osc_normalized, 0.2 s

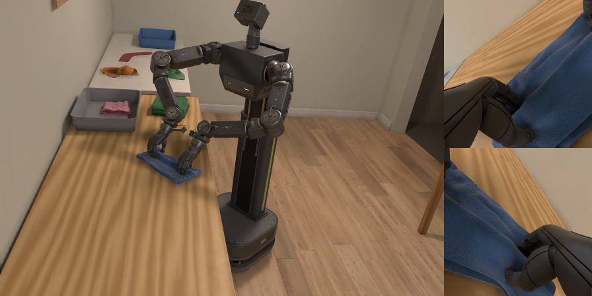R 555 -84 20, 4 1 -100, 100 0 4, 24, tips 13 23 104, 17 60 106, 3 61 105, -11 58 103, -23 58 92. L 551 92 20, 4 0 -100, -100 0 -4, 39, tips 13 -14 105, 17 -65 106, 3 -66 105, -11 -66 102, -23 -67 92. Base. Camera 1693 1222 964, -69 -56 -46, -67 74 10

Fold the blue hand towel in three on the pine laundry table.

[-0.007, 0.001, -0.001, 0.000, 0.000, 0.000, 1.00, 0.007, 0.103, -0.044, 0.000, -0.054, -0.014, 0.006, -0.031, -0.008, 0.000, 0.000, 0.000, 0.000, 0.000, 0.000, -0.006, 0.001, -0.004, 0.000, 0.000, 0.000, 0.30, 0.007, -0.097, -0.012, 0.000, 0.029, -0.005, 0.000, 0.013, -0.007, 0.000, 0.027, 0.000, 0.000, 0.035, 0.000, 0.000, 0.000, 0.000]
